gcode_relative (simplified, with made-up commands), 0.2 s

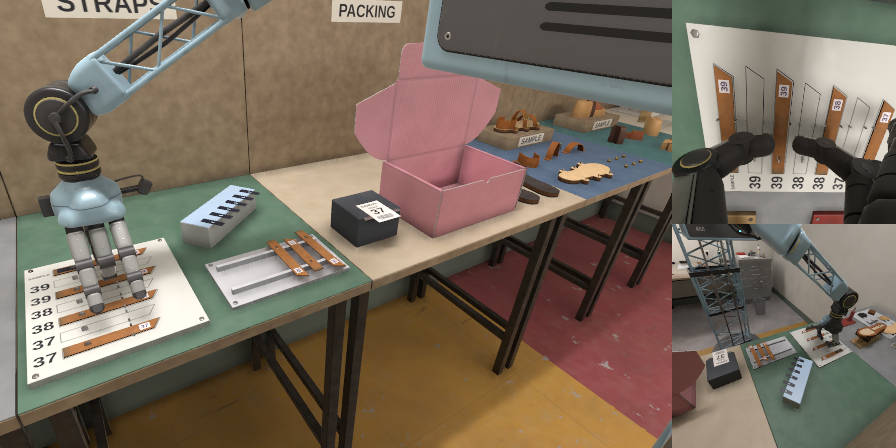R 727 330 44, -5 0 -100, -99 11 5, 19, tips 0 -23 158, 30 124 157, 0 20 160, -30 120 161. Base. Camera 12 442 496, 64 -60 -49, -66 -75 5

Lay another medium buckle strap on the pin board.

G91 G1 X-6.3 Y-15.2 Z22.0 A1.3 B-7.5 C6.9 S18.8
M100 (ring) 0.0 0.9 -0.8
